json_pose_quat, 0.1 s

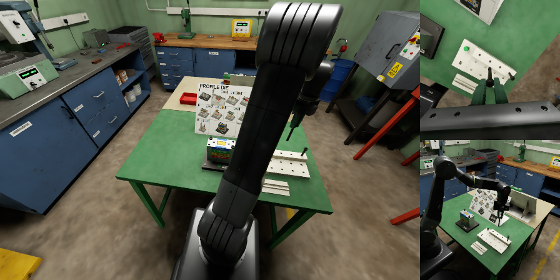R 512 -250 1097, 0 -1 -100, 61 -79 1, 15. Base. Camera -89 14 1538, 70 13 -70, 18 -98 0
{"arm": {"position": [0.512, -0.250, 1.097], "rotation": [0.003, 0.946, 0.323, -0.002], "gripper": 0.015}, "base": [0.000, 0.000, 0.000]}

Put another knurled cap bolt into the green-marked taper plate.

{"arm": {"position": [0.511, -0.212, 1.109], "rotation": [0.002, 0.874, 0.487, -0.006], "gripper": 0.000}}
